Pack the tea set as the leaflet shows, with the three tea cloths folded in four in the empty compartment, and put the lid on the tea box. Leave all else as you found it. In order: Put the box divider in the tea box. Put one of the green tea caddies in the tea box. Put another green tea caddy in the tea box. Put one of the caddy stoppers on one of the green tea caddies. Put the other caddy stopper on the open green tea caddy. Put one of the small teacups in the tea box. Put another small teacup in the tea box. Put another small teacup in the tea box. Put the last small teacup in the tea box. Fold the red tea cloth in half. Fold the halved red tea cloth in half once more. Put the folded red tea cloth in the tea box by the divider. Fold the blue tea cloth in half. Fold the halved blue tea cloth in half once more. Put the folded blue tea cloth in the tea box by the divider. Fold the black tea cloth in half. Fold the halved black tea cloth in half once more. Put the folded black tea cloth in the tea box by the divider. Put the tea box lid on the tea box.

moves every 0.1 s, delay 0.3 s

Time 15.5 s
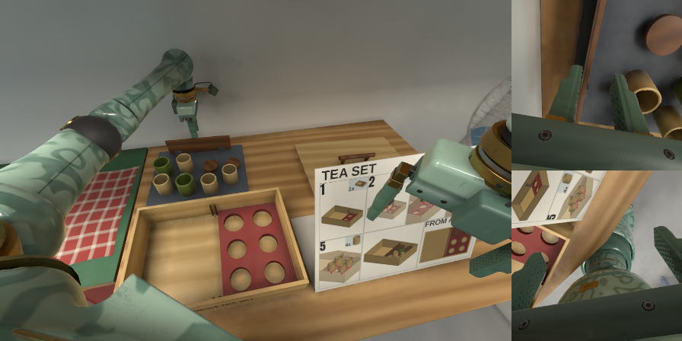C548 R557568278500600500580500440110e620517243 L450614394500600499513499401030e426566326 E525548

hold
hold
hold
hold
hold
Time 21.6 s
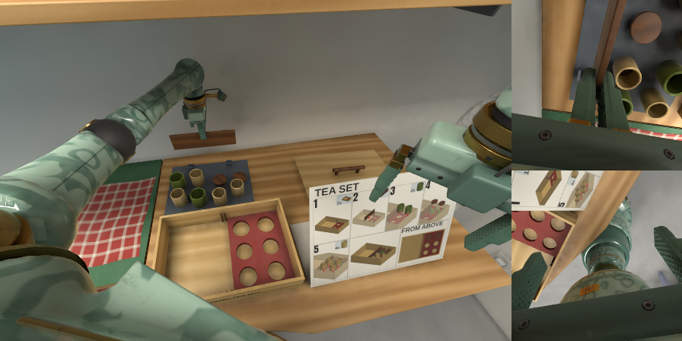C548 R560569286500600500580500440110e615502241 L456620396500600500514500401005e430569328 E525548

hold
L501499496500499500500
L502500493500496500500
L503502487499493500500
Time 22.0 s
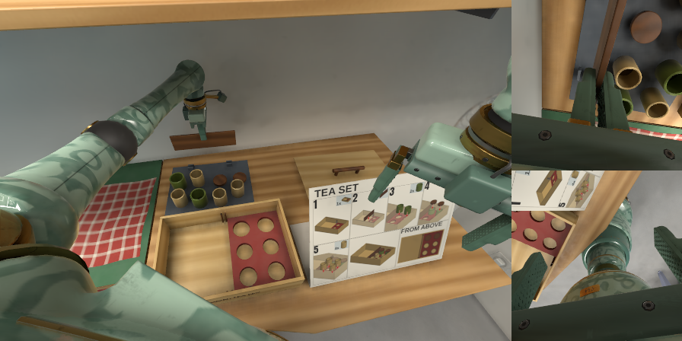C548 R560569286500600500580500439110e615502241 L456620395500600500514500401005e430569327 E525548

L505502481499490500500
L507503474500487500500
L508503471500485500500
L508502470500484500500
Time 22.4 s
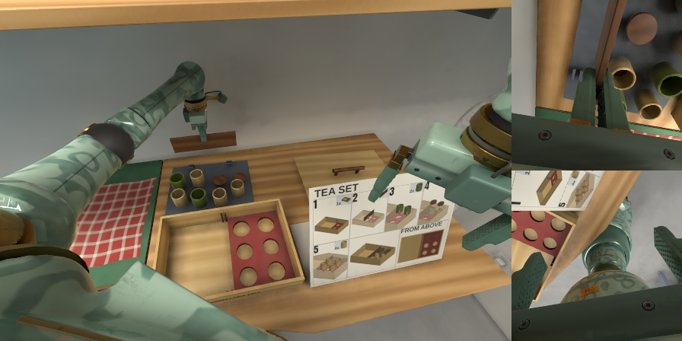C548 R560568286500600500580500439110e615502240 L457620391500600500521500402005e425572325 E525548

L509502471499484500500
L509502471499484499500
L508501471500484499500
L508501471500484500500
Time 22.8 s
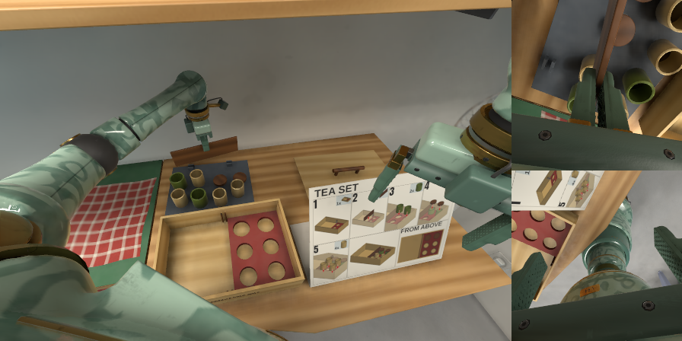C548 R560568286500600500580500439110e615502241 L460622380499600501542501409005e417574321 E525548

L509501472500484500500
L509502472499484500500
L508501471499484500500
L508501471500484500500
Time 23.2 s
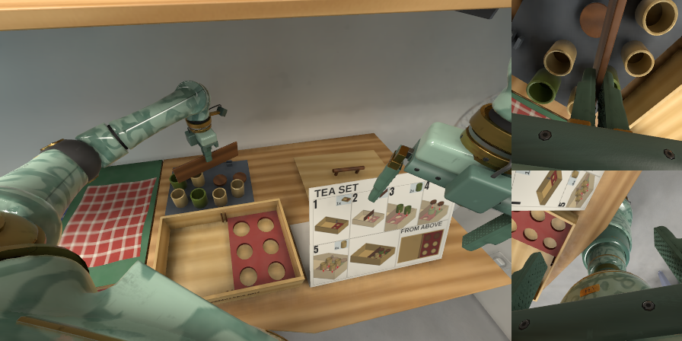C548 R560568286500600500580500439110e615502241 L464623368500600500562501421005e411574318 E525548

L508501471500484499500
L509502471500484499500
L509502472500484500500
L509502472499484500500
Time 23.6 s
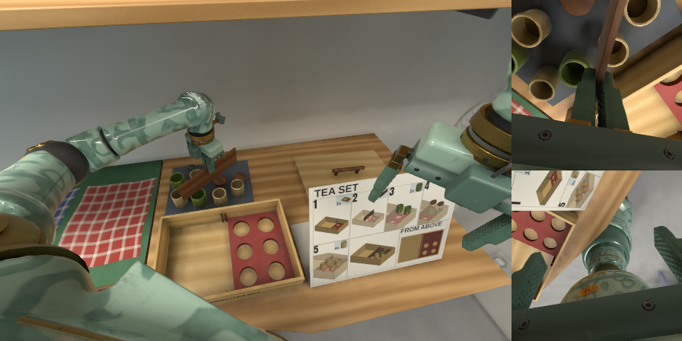C548 R560568286500600500580500439110e615502241 L467624355500600500579500438005e406573315 E525548

L508501471499484500500
L508501471500484500500
L508501472500484500500
L508502472500484500500
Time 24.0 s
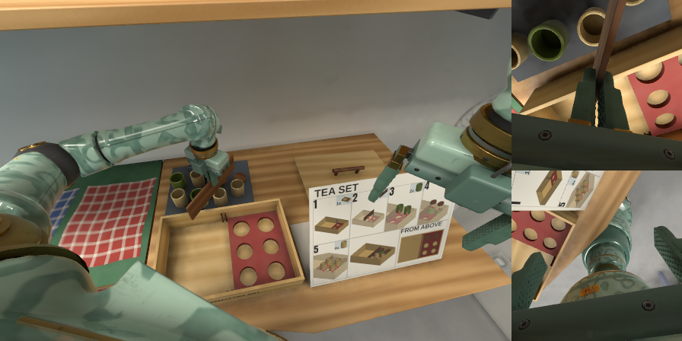C548 R560568286500600500580500439110e615502241 L471625343500600500591500458005e404572314 E525548

L509502471500484500500
L509501471500485500500
L509501471500485500500
L508502472500485499500e504508498
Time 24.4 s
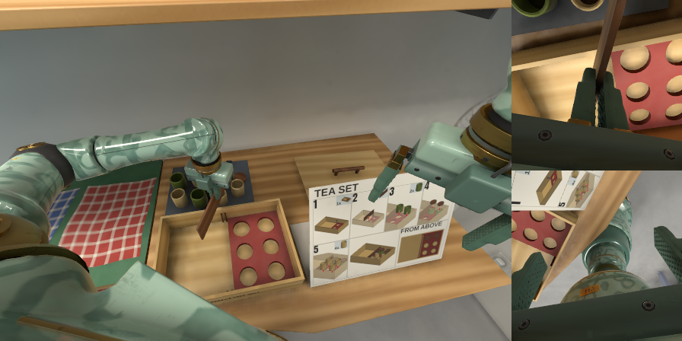C548 R560568286500600500580500439110e615502241 L474626331500600500598500481005e404573314 E525548

L508504473500486499500
L508507473500488500500
L508509475500490500500
L507510478499493500500
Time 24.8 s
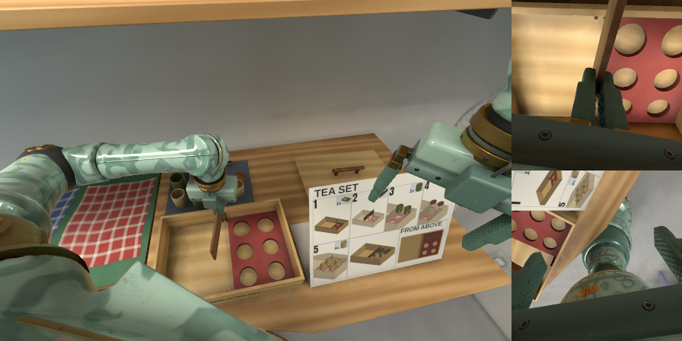C548 R560568286500600500580500439110e615502241 L478627319500600500600500503005e406576313 E525548

L505509481499495500500
L503507487
L502505492500499500500
L501502496
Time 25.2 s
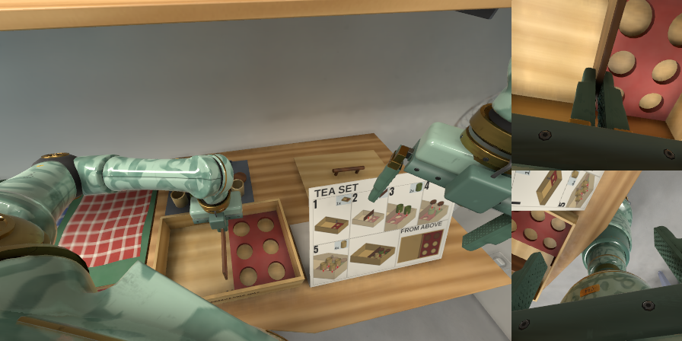C548 R560568286500600500580500439110e615502241 L481631309500600500599500516005e409580313 E525548

hold
hold
hold
L499500499499499499500
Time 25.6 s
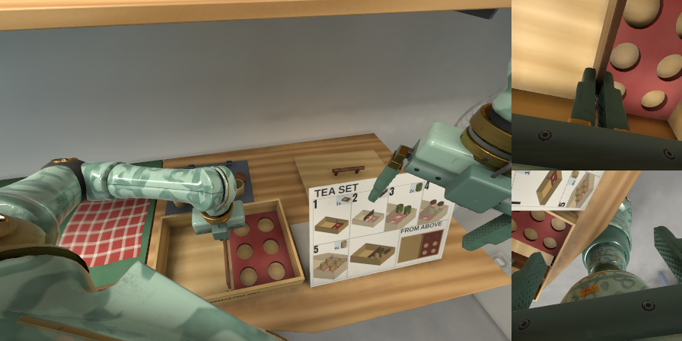C548 R560568286500600500580500439110e615502241 L482632307500600500598500517005e410581313 E525548

L498500498498499499500
L498502498
L498504499
L499505499
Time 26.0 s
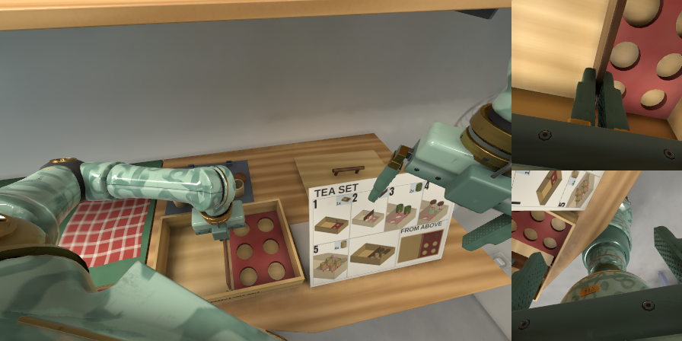C548 R560568286500600500580500439110e615502241 L482632306501600500598499518005e409581312 E525548

L499505500
L499504500
hold
hold
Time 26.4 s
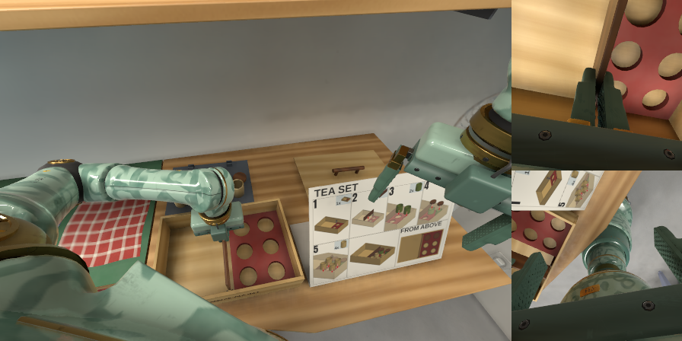C548 R560568286500600500580500439110e615502241 L481634306501600500598499518005e409581312 E525548

L499502500
L498503500
L498505500
L499506500
L499506500
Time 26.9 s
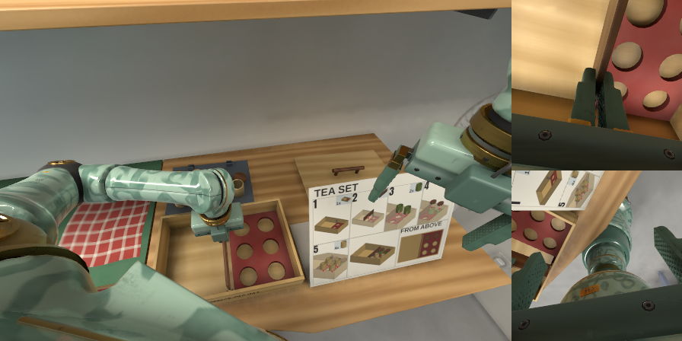C548 R560568286500600500580500439110e615502241 L481634306501600500598499518005e408582312 E525548

L499507500
L499508500
L500507500
hold
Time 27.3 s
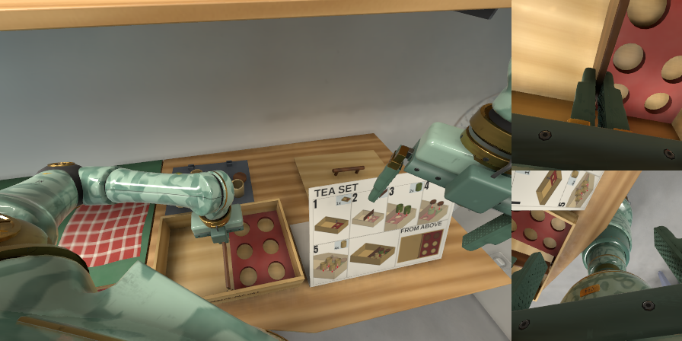C548 R560568286500600500580500439110e615502241 L481636306501600500598499518005e408583311 E525548

L499503501
hold
hold
L500498501497500500500
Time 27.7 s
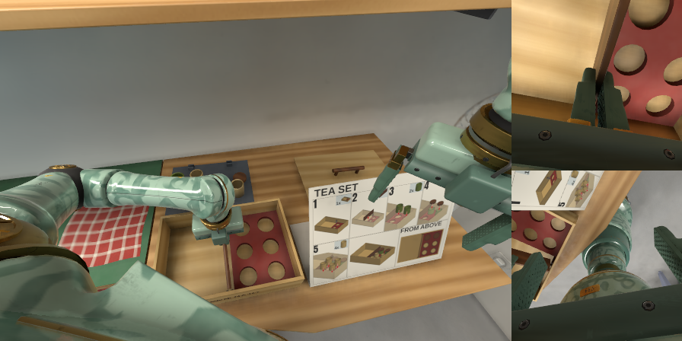C548 R560568286500600500580500439110e615502241 L481638306501600500598499518005e408583310 E525548

L500495501496500500500
L499493502495500499500
L499492501495500499500
L500491500494500499500
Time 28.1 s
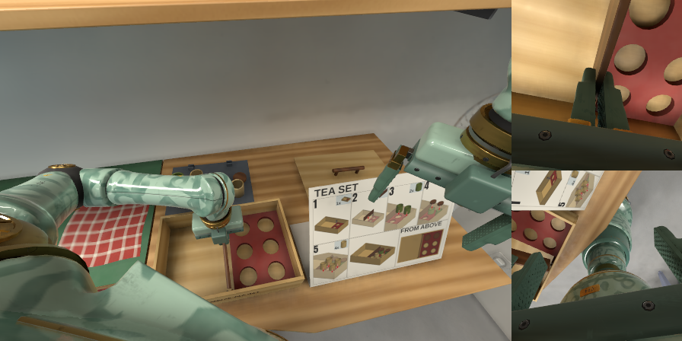C548 R560568286500600500580500439110e615502241 L481637306501600497598500518005e408582311 E525548

L501492500493500499500
L500494499495500499500
L500496497497500499500
L500498496498500500500
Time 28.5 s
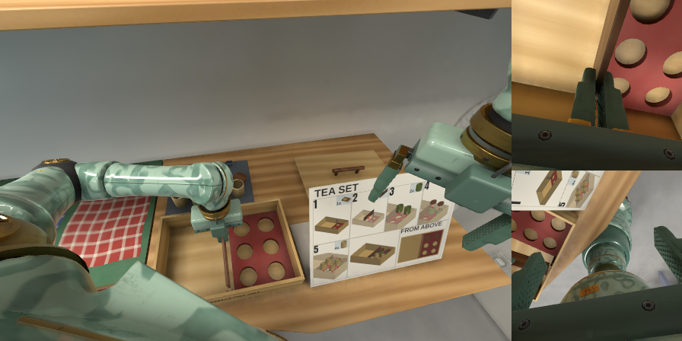C548 R560568286500600500580500439110e615502241 L481634306502599488598500518005e407580312 E525548

L501499496
hold
hold
hold
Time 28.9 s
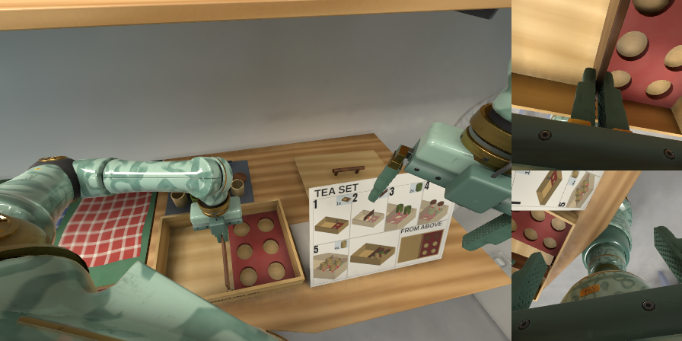C548 R560568286500600500580500439110e615502241 L481633305503599485598500518005e407579312 E525548

hold
L500500499499500499500
hold
L500501500498500500500
L500502501498500500500
L500503501
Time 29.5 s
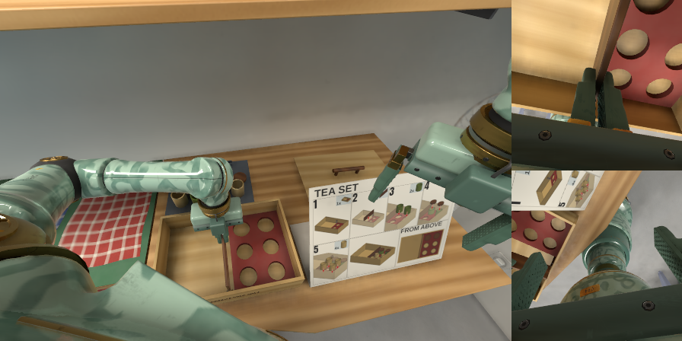C548 R560568286500600500580500439110e615502241 L481633305503599484598500518005e407579312 E525548

L500502500499500500500
hold
hold
L499502500
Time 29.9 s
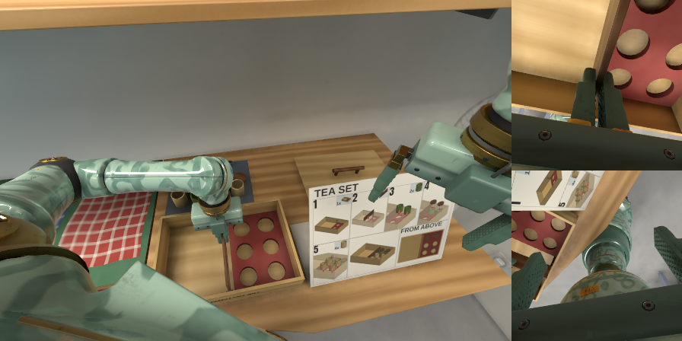C548 R560568286500600500580500439110e615502241 L481634305504598482598500518005e407580312 E525548

L499503499
L500505499
L500505500
L500505500
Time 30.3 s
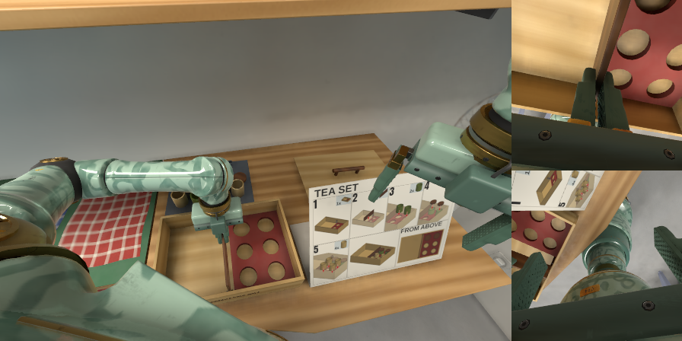C548 R560568286500600500580500439110e615502241 L481635305503598481598500518005e407580311 E525548

L500505500
L500506499
L500505499
hold
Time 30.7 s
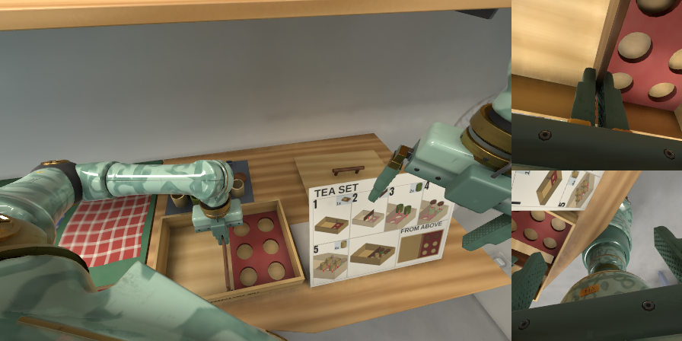C548 R560568286500600500580500439110e615502241 L481637305503598481598500518005e407581311 E525548

hold
L500501500498500499500
hold
hold
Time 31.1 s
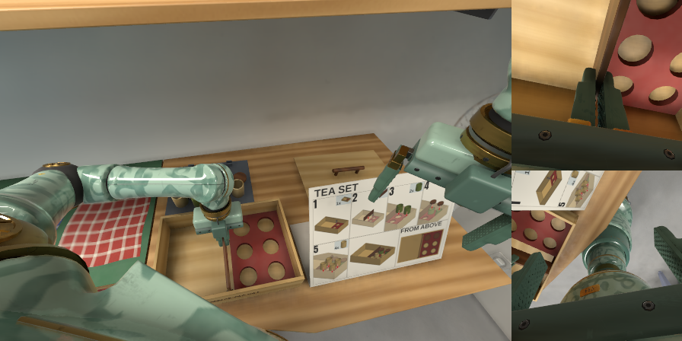C548 R560568286500600500580500439110e615502241 L481638305503598482598500518005e407582310 E525548

L500505500
L500509500
L499512500
L499517501
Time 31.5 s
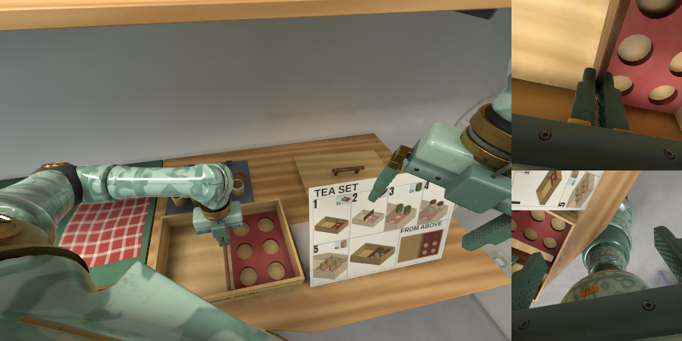C548 R560568286500600500580500439110e615502241 L481639305504598482598500518005e407582310 E525548

L499522501
L500501502500500500500
hold
hold
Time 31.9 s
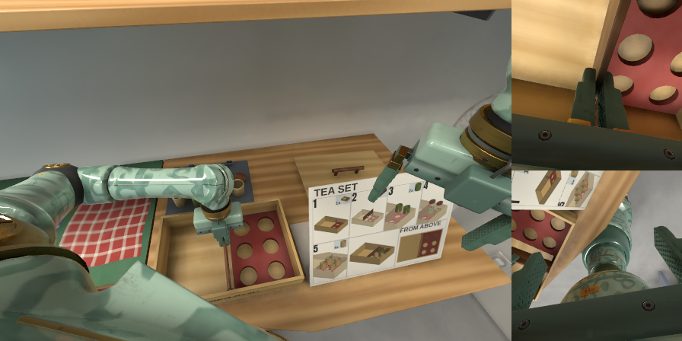C548 R560569286500600501580501439110e615502242 L481639306504598482598500518005e407582311 E525548

hold
hold
hold
L500499500499500500500
